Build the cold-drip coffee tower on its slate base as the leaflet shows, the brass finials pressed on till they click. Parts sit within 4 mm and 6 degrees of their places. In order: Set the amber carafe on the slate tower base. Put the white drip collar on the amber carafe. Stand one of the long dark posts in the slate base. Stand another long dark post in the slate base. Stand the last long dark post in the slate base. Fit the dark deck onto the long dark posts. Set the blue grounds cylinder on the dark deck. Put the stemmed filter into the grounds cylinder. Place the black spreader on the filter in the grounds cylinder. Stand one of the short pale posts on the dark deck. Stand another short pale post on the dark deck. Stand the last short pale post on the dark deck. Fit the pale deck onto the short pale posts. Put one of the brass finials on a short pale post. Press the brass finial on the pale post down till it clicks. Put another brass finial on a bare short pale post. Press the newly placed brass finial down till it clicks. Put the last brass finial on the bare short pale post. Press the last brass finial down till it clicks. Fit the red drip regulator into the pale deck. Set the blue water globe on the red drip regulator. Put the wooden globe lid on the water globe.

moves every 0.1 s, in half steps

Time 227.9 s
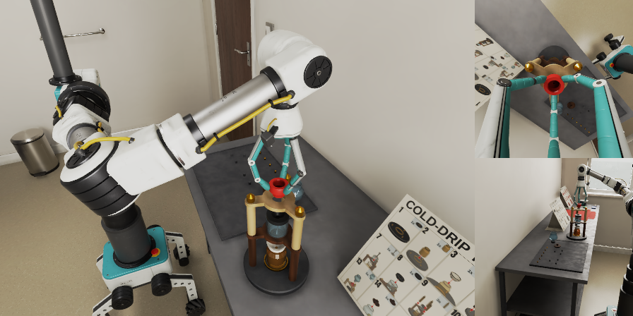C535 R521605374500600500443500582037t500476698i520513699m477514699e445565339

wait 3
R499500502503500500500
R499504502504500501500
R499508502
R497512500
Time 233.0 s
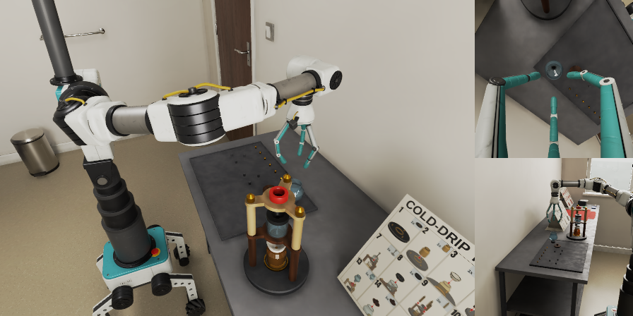C535 R544633438500600500442500582066t500461700i534520699m466520699e478561377

R496602505
R496576502
R496550502
R497530500
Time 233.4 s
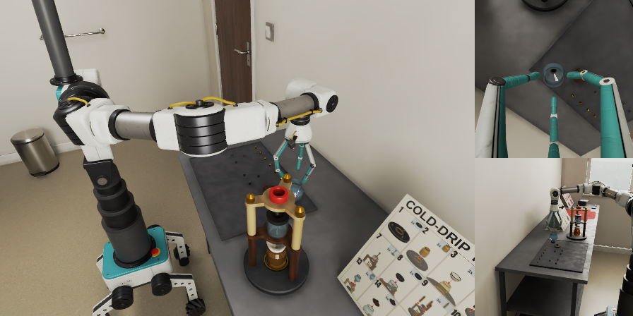C535 R544650439500600500442500582066t500461700i534520699m466520699e479567377

R497516500
hold
hold
hold
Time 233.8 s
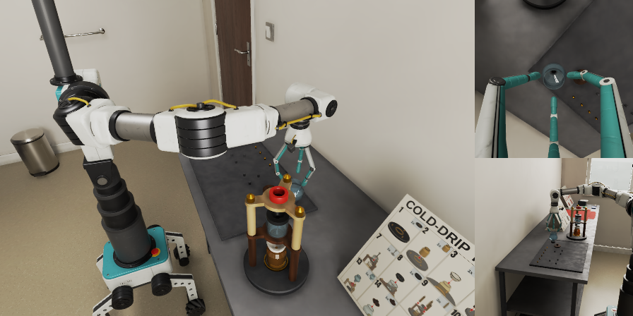C535 R544652439500600500442500582066t500461700i534520699m466520699e479568377

R497516500
R497532500e505508507
R496544499e506512508
R497540500e506514508
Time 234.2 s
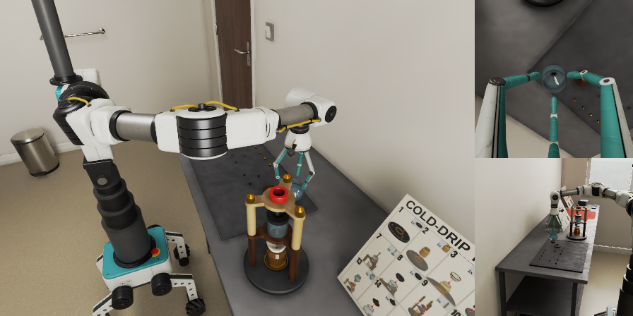C535 R544657438500600500443500582066t500461700i534520699m466520699e480569377

R497528500e505516504
hold
R497504500
Rt500503500i498499500m502499500
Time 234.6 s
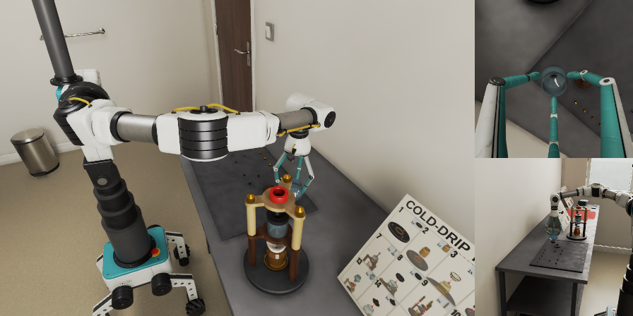C535 R544660438500600500442500582066t500461700i534520699m466520699e480570377

Rt500506500i496498500m504497500
Ri496498500
Rt500506500i496498500m504498500
Rt500506500i496497500m504498500
